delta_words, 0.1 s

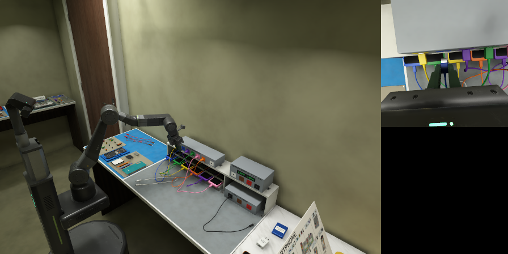R -72 843 1418, 23 94 24, 71 0 -70, 15. Base. Camera 1013, 0 43 90, 100 -1 0

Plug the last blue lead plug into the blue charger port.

R right 5 down 2 away 5 tipaway 0 close 15 B500500500
